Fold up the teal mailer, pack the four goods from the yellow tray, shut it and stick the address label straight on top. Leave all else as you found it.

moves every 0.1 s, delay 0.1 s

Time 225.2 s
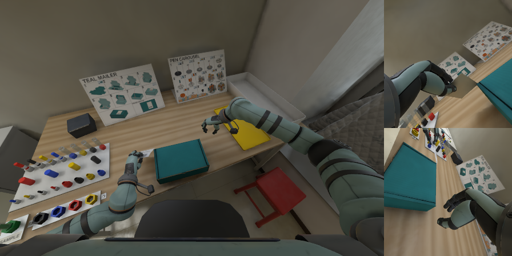C552 R524631344500600500406500533026t513520604i517559605m504559605e600587289 L444635312499573568520567429000t513468605i518455605m503456605e388608224 E500549

Lt500495498i499503498m500501499
L501497499t500491496i499505497m500502498
L501492499t501489496i499506497m500503498
L500487499t501490496
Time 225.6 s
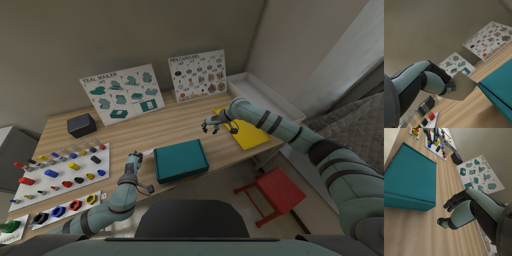C552 R524631344500600500406500533026t513520604i517559605m504559605e600587289 L444635312499573568520567428000t513466604i518456605m503457605e388608224 E500549

L500486499m501504498
L507486499502500501500i500506498
L525486499508498505500e521520508
R494501495 L540486500512497508500m500504498
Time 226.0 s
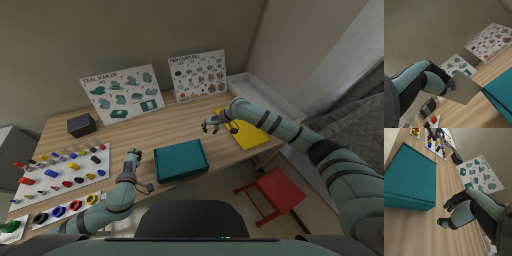C552 R524631344500600500406500533026t513520604i517559605m504559605e600587289 L445629312498573569520568429000t513465604i518456605m504457605e389608224 E500549

R477509486 L547489501511498507500
R463516479500501500500 L548494501509499505500e542527516
R457518476 L547498501507500505500e541522518
R463514480501501501500 L547500502507500505500e542518517
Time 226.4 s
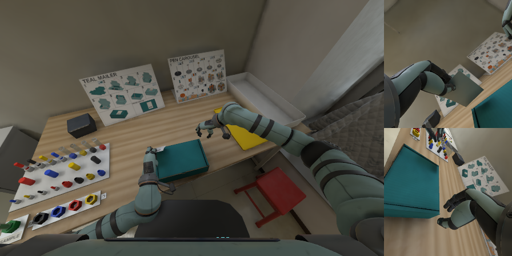C552 R514636339501600500406501534026t513520604i517559605m504559605e595591290 L464625313488560579515580442000t513466604i518456605m504457605e406621230 E500549

R481506489 L548501502507500504500e543513516
L543504501506500503500e537509513
L528512499
L513517497
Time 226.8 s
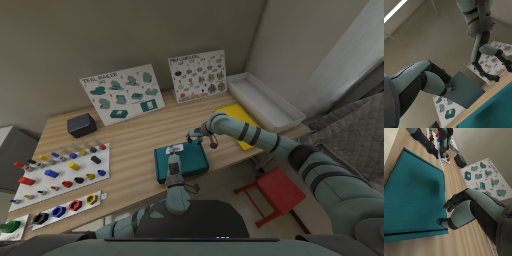C552 R505640334500600500406500535026t513520604i517559605m504559605e590595290 L485626314484550585510587451000t513466604i518456605m504457605e425628236 E500549

L505517496
L501515496
L500514496
L500512497
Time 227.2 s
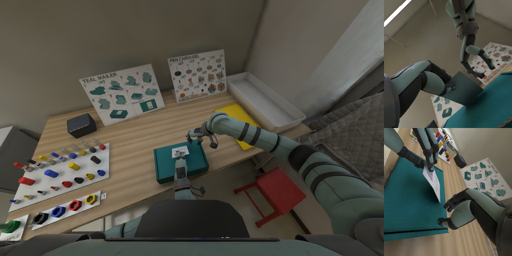C552 R505640334500600501406499534026t513520604i517559605m504559605e590595290 L489633313484550585509587451000t513466604i518456605m504457605e429629235 E500549

hold
L500500499
hold
L499499499
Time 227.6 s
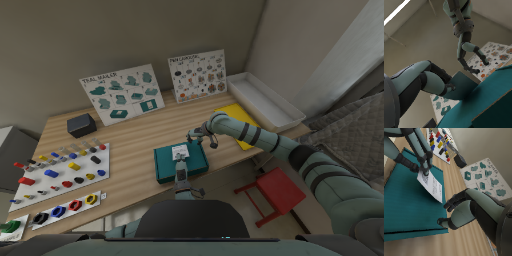C552 R505640334500600501406499534026t513520604i517559605m504559605e590595290 L489637312484550585510587451000t513466604i518456605m504457605e429629234 E500549

hold
hold
hold
L499498499
hold
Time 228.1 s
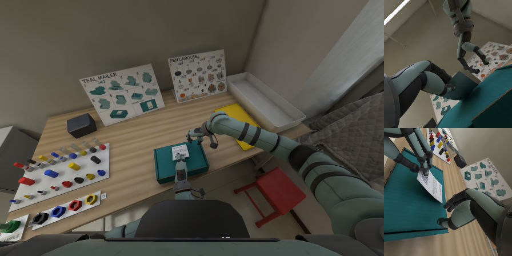C552 R505640334500600501406499534026t513520604i517559605m504559605e590595290 L489637312484550585510587451000t513466604i518456605m504457605e429629234 E500549

hold
L500502496500499500500
L501506493
L502507493500499500500
